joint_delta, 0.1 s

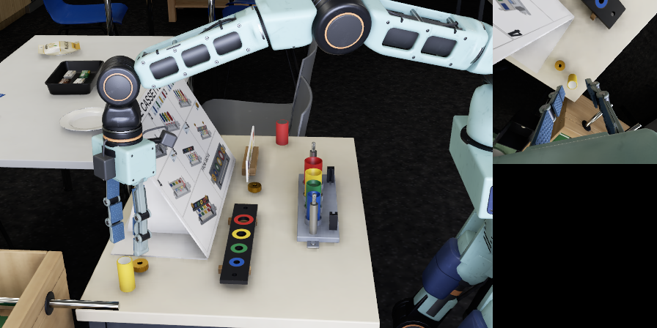R joints -22 67 -16 43 18 69 -43, 697 207 910, 3 5 -100, -79 61 0, 52. Torso joints 388. Base. Camera 408 1173 1548, 8 -89 -45, -100 -8 -2

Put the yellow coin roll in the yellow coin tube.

R509530503449501511505500 B500500500
